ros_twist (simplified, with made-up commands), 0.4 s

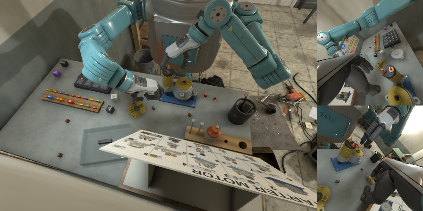R 558 -51 193, 0 1 -100, -40 92 0, 19, tips 17 23 107, 17 70 108, 6 44 74. L 419 18 235, 0 0 -100, -51 86 0, 49, tips 15 -14 124, 24 -78 126, 6 -79 125. Base. Camera 847 83 668, -49 -16 -85, -26 97 -4

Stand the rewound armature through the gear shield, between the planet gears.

right_twist: {linear: {x: 0.000, y: 0.000, z: 0.000}, angular: {x: 0.00, y: 0.00, z: 0.00}}
right_gripper: {position: 0.019}
right_thumb: {thumb_x: 0.000, thumb_y: 0.000, thumb_z: 0.000}
right_index: {index_x: 0.000, index_y: 0.000, index_z: 0.000}
right_middle: {middle_x: 0.000, middle_y: 0.000, middle_z: 0.000}
left_twist: {linear: {x: 0.189, y: 0.220, z: 0.010}, angular: {x: -0.03, y: -0.02, z: 0.16}}
left_gripper: {position: 0.037}
left_thumb: {thumb_x: 0.000, thumb_y: -0.006, thumb_z: 0.000}
left_index: {index_x: 0.000, index_y: 0.004, index_z: 0.000}
left_middle: {middle_x: 0.000, middle_y: 0.002, middle_z: 0.000}
cmd_vel: {linear: {x: 0.000, y: 0.000}, angular: {z: 0.000}}
